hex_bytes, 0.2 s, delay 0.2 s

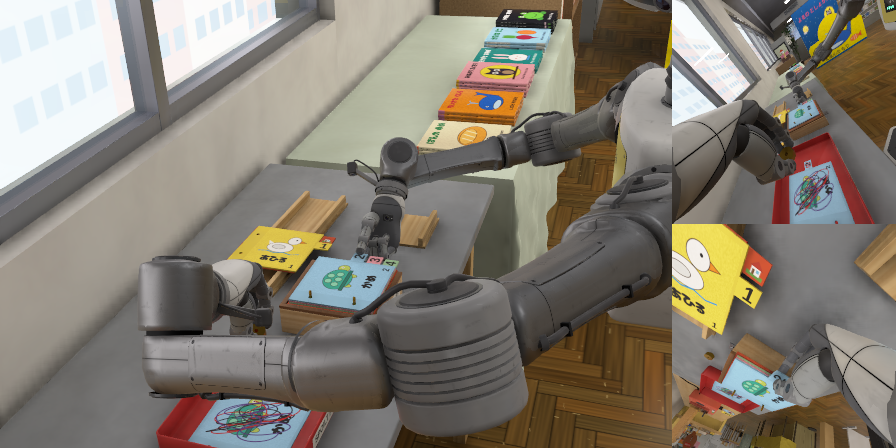R 8 755 1282, -36 0 -93, 3 100 -1, 1, tips 17 38 133, 18 63 133, 7 48 68, -11 47 61. L -138 604 850, 10 95 29, -15 30 -94, 16, tips 16 -33 134, 26 -65 135, 7 -65 134, -11 -47 60. Base. Camera 816, -3 47 88, 100 5 0

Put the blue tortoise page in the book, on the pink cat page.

80E7586DF64E8197CDE697FA7EC8097F482680B7FE80E8068017F382A800800800800800800FD5800800800800800800800800800800800800800800800
